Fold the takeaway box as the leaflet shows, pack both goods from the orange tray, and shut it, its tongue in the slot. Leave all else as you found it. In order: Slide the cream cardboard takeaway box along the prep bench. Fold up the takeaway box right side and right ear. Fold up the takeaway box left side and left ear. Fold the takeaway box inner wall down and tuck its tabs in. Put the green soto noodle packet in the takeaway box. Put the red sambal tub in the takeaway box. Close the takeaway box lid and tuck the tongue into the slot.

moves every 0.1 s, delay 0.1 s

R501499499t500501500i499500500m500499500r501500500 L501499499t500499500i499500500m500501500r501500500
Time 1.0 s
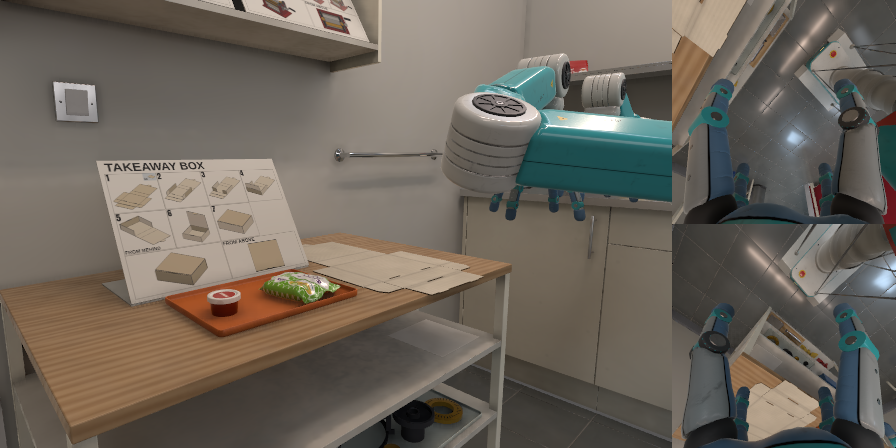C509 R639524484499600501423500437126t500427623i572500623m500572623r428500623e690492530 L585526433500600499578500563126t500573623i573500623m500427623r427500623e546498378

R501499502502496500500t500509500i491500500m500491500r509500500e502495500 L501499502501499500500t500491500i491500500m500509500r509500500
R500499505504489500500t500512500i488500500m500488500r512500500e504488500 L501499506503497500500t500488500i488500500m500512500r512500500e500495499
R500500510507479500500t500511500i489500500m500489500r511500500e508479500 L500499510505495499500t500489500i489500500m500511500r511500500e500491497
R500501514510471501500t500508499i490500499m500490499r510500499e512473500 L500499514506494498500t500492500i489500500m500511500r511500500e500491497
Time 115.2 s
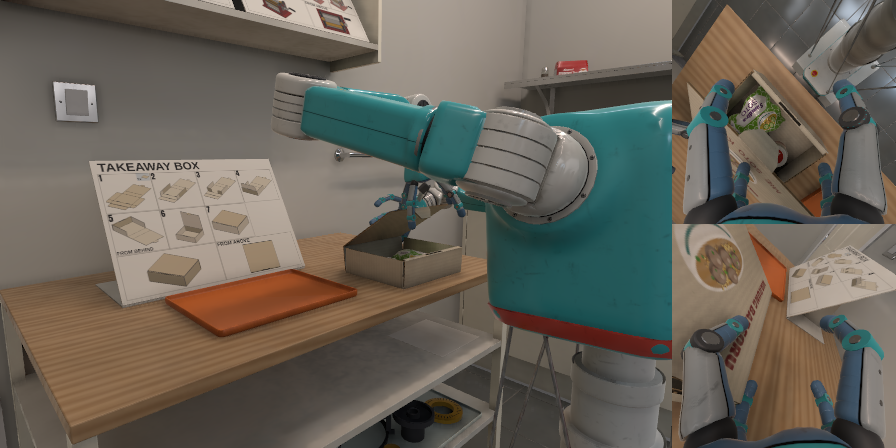C509 R533548532418534454452503588100t500443623i557500623m500556623r444500623e647535540 L553533483526596512567491426126t500572623i572500623m500428623r428500623e489482424

Lm500501500
hold
L501497499
L500491500500501500500
L499483501500502500500
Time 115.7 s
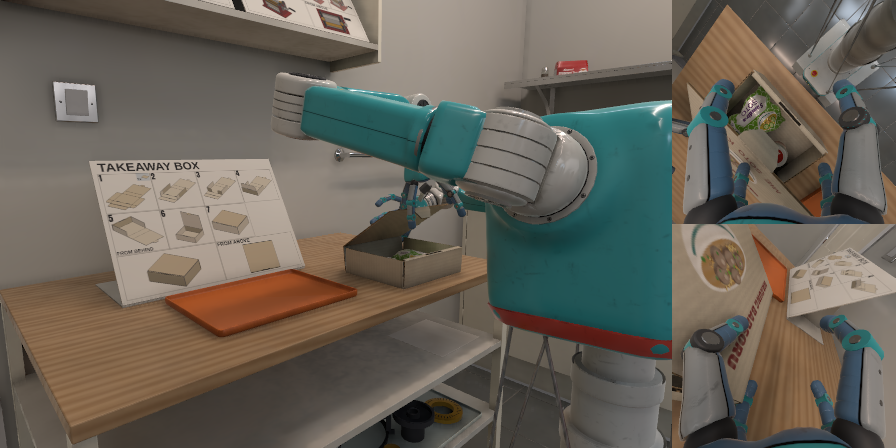C509 R533548532418534454452502588099t500444623i557500623m500556623r444500623e648535541 L553533483526596512566491426126t500572623i572500623m500429623r428500623e489482424

L500474500m500499500
L506470495m500499500
L520473485
Rt500499500 L534480476e510479501
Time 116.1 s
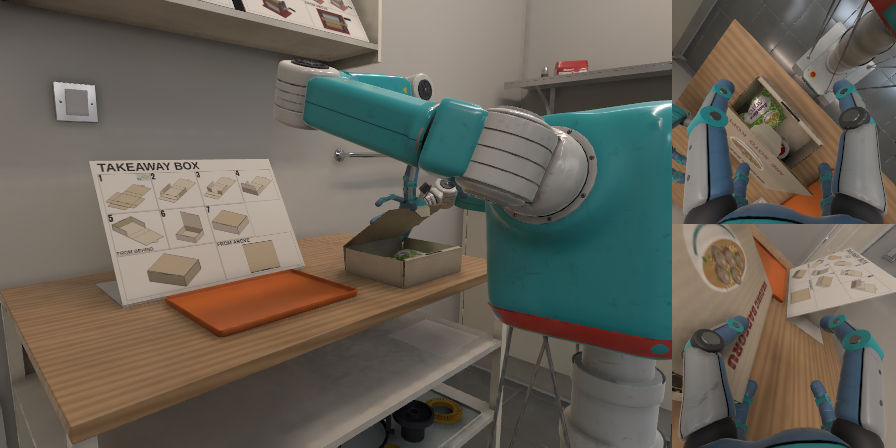C509 R533548532418534454452503588099t500444623i557500623m500556623r444500623e648535540 L555522482526596512565491425126t500572623i572500623m500428623r428500623e491478424

L543490471
L546503471
L542519479
L535533491
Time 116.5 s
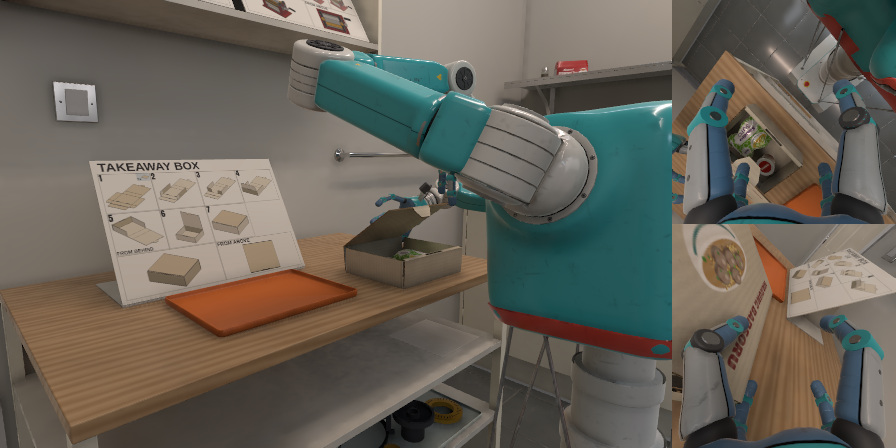C509 R533548532418534454452503588099t500444623i557500623m500556623r444500623e648535540 L573521470526596512565492425126t500572623i572500623m500428623r428500623e496471426

L525544503
L517549511500500500500
L512548514e513523521
L509542512
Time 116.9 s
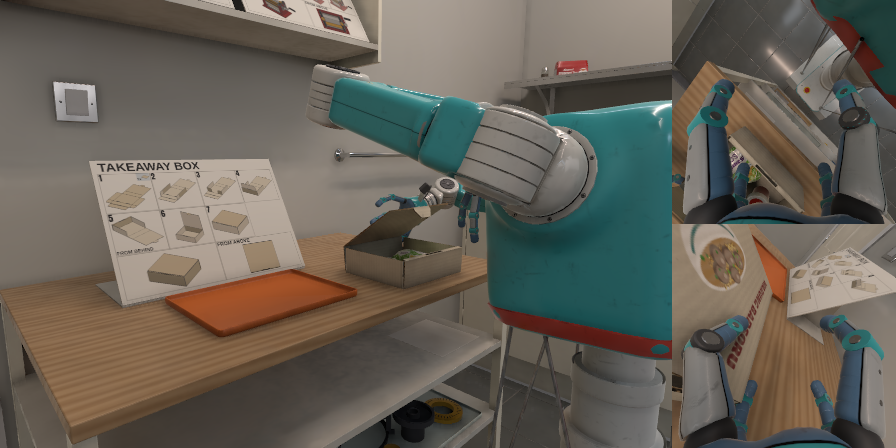C509 R533548532418534454452503588100t500443623i557500623m500556623r444500623e648535540 L583541472526596511565491425126t500572623i572500623m500428623r428500623e502477436

L503531510
R501498498501499501500 L498523508
R505497494504497502500 L495518507
R508497490507495503500 L495514506
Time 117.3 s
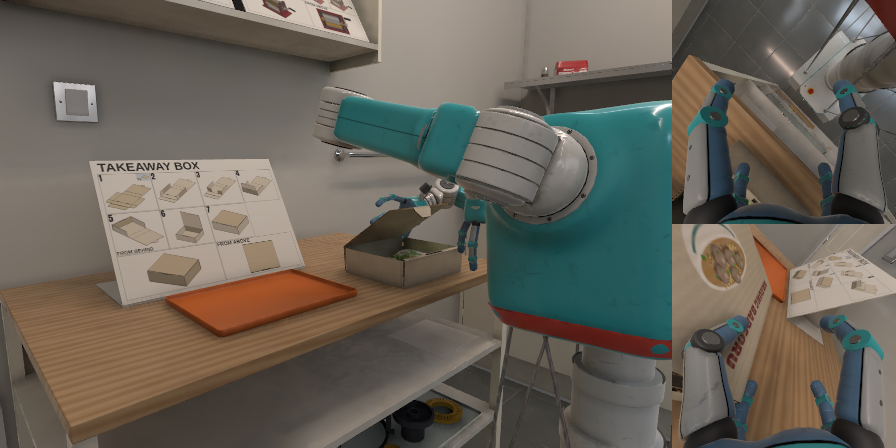C509 R534548531418534453451501587099t500444623i557500623m500556623r444500623e648535540 L584554476526596511565491425126t500572623i572500623m500428623r428500623e505486441

R509497489508494504500t500498499 L497507503
R509497488507494505500 L499501501
R510498489507494505500
R509498490507494504500
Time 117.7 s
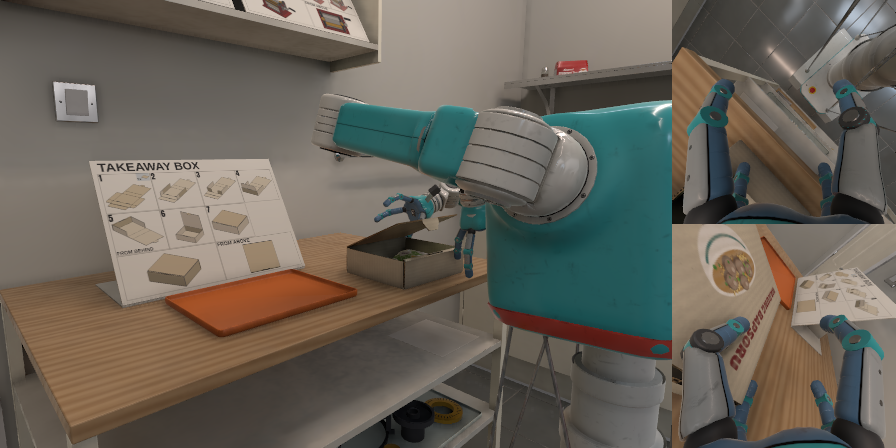C509 R537547527420534450444489582098t500445623i557500623m500556623r444500623e651536540 L583557478527596511565491425126t500572623i572500623m500429623r428500623e505489442

R505498494
Rt500496500
Lm500496498
hold
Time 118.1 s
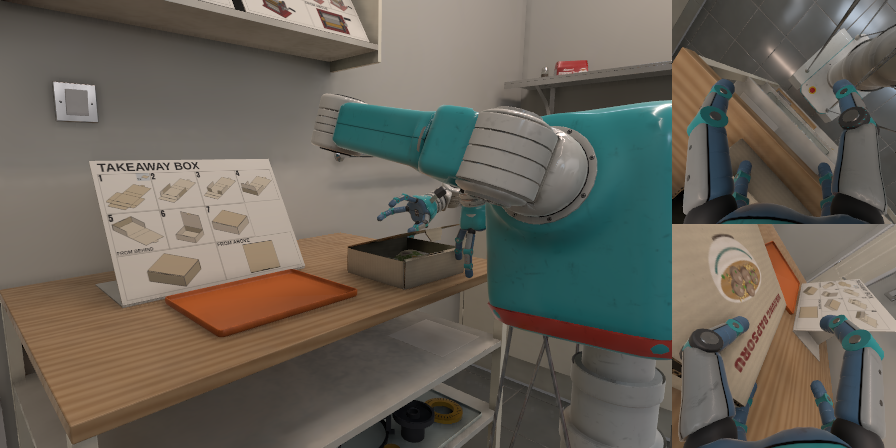C509 R539547525421534449441483579099t500444623i557500623m500556623r443500623e652537540 L583557478527596511565491425126t500572623i572500623m500431624r428500623e505489442

Lm500495498
R501499497501499501500 Lm500494497
R502500496505498503500 Lm500493497
R503501495508497505500
R504501494509496506500r501500500 Lm500492497
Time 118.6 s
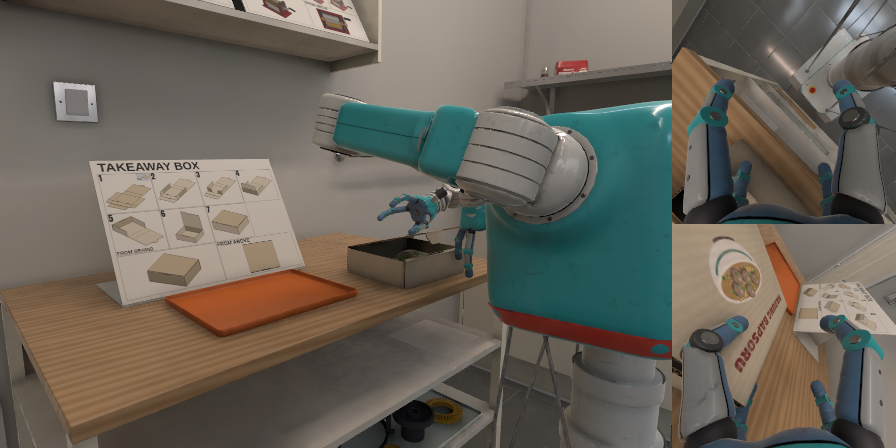C509 R539547525421534449441481578099t500444623i557500623m500556623r443500623e652537540 L583557478527596511565491425126t500572623i572500623m500431624r428500623e505489442

R504501495508496505500t500497500e504500500
R502500497t500496500 Lm500492497
Lm500492497
R501501499501500500500t500494500 Lm500492497
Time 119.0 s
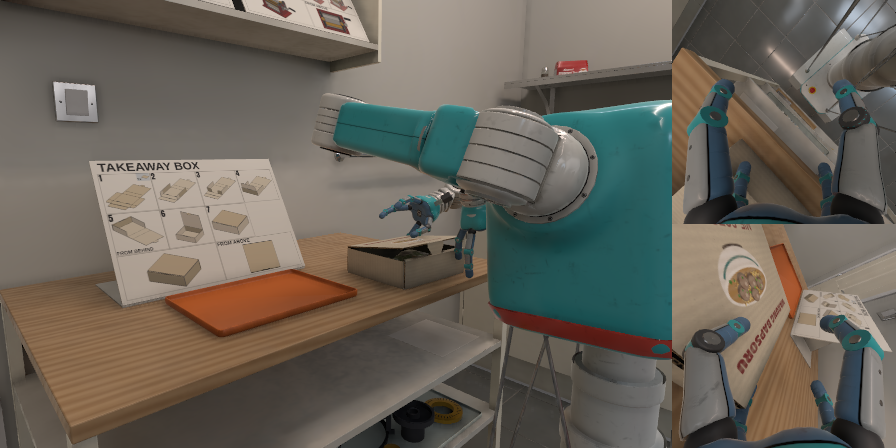C509 R540547523421534448439468572097t500446623i557500623m500556623r442500623e654538540 L583557478527596511565491425126t500572623i572500623m500430624r428500623e505489442

Rr502500500 Lm500491497
Rt500493499 Lm500491496
Rt500492499 L500499499
L503499494
Rt500491499 L504497489m500491496
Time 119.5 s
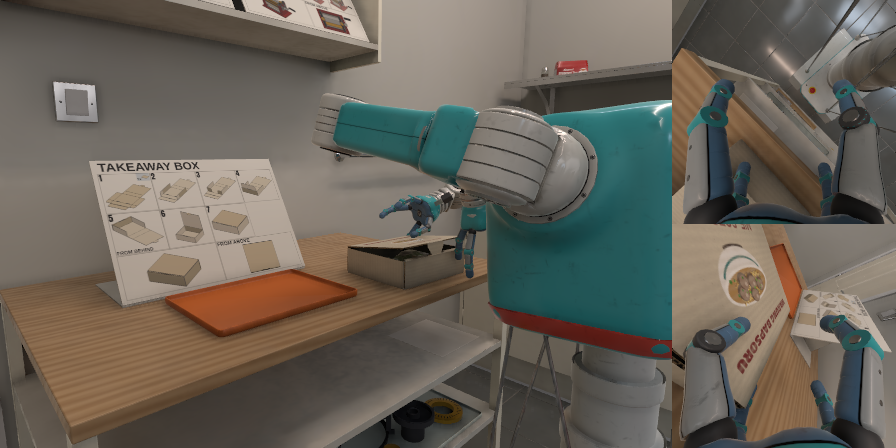C509 R540547523421534449439468572098t500445624i557500623m500556623r443500623e654538540 L583557477527596512565491425126t500572623i572500623m500428623r428500623e505489442

L501491486
L496486485m500503501
Rt500491498 L490482483m500506503
Rt500490498 L485483482m500506503
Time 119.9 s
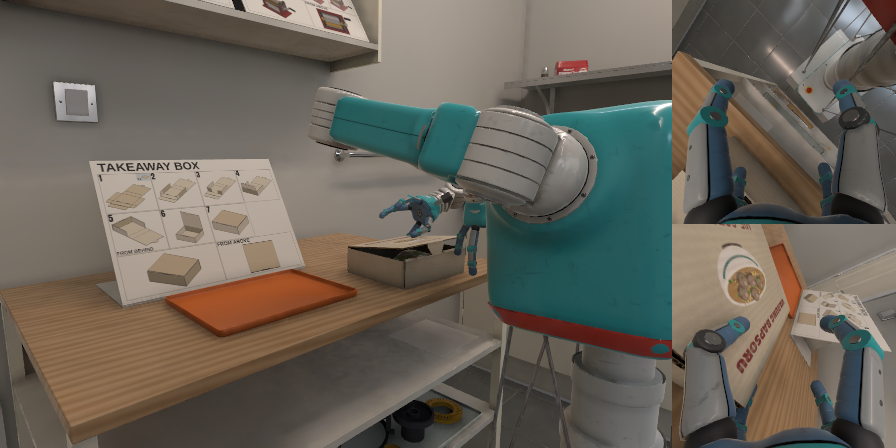C509 R540547523421534449439468572098t500445624i557500623m500556623r443500623e654538540 L582554471526596512565491425126t500572623i572500623m500423621r428500623e503486440

L480489481m500504502
R501502499r499500500 L479496483
L484499489
L490499497
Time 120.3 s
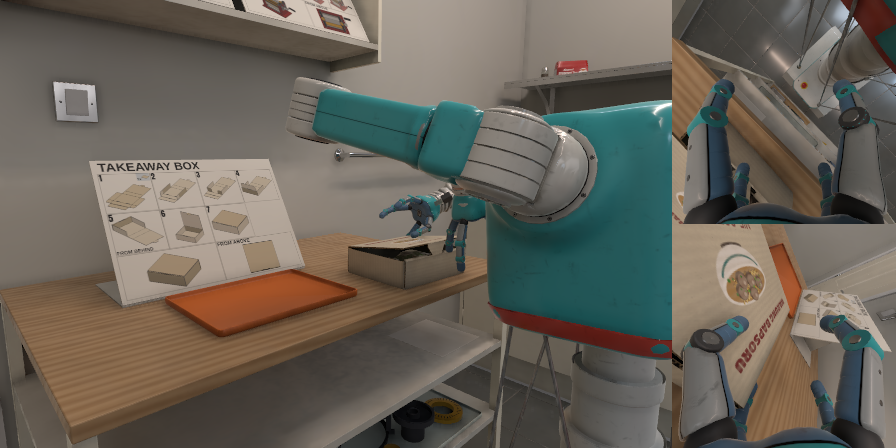C509 R540547523421534449439468572099t500444623i557500623m500556623r444500623e654538540 L574550464527596512565491425126t500572623i572500623m500428623r428500623e495484431

L493499502e497497495
Rt500490498 L495498505
L496498505
L496498505
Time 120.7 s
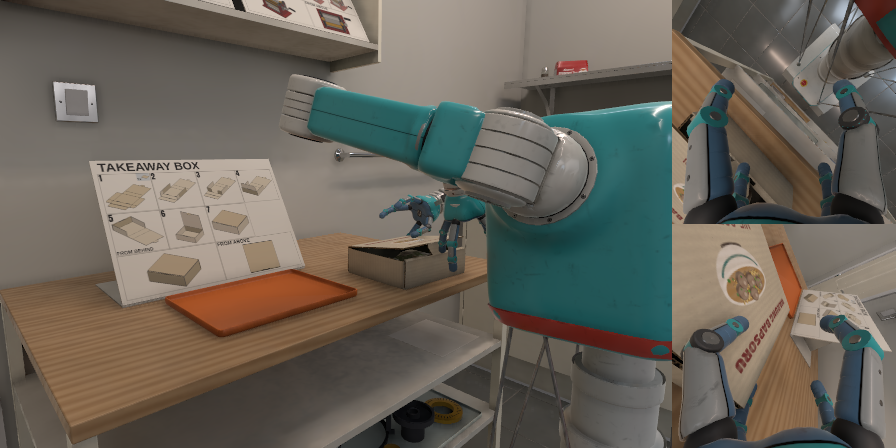C509 R540547523421534449439468573099t500444623i557500623m500556623r443500623e654538540 L571550465526596511565491425126t500572623i572500623m500428623r428500623e493483429

L496499505
L497498504
Rt500490499 L498498502
hold
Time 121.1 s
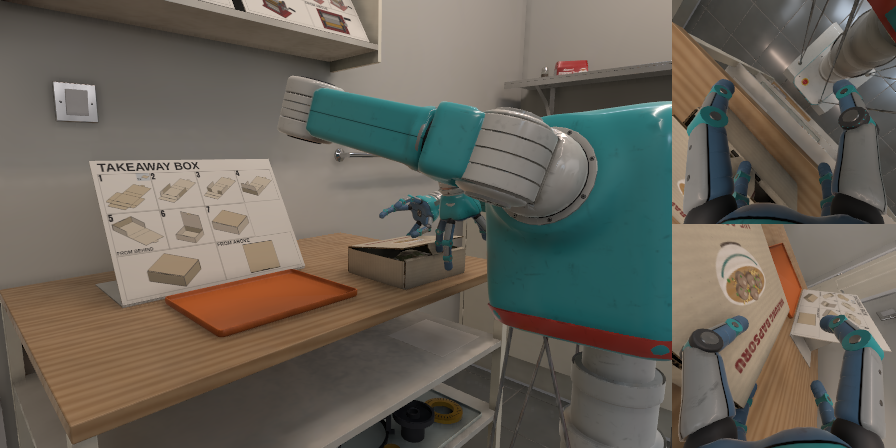C509 R540547523421534449439468573099t500444623i557500623m500556623r443500623e654538540 L569550467527596511565491425126t500572623i572500623m500431625r428500623e492484428

Lm500496498
hold
Lm500495497
Lm500494497
Lm500493497
L499498502m500492497
L498498503
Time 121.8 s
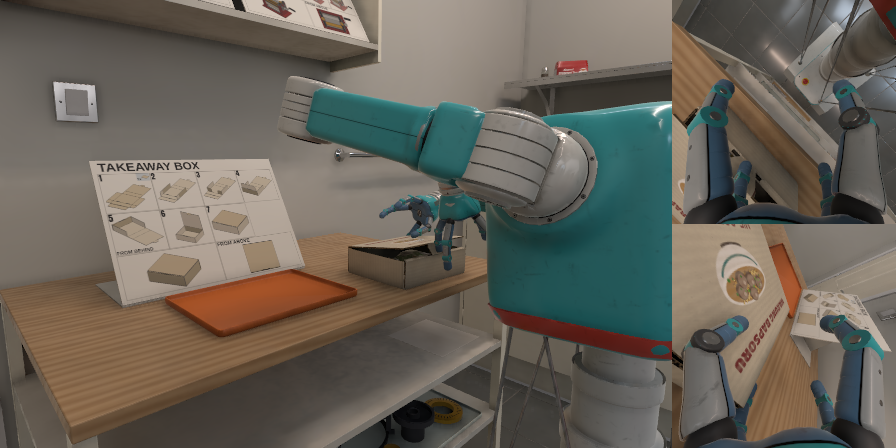C509 R540547523421534449439468573099t500444623i557500623m500556623r443500623e654538540 L569551467527596511565491425126t500572623i572500623m500432624r428500623e492484428

Lm500492497
Lm500490496
Lm500489496
Rt500493498 Lm500488496
Lm500487495
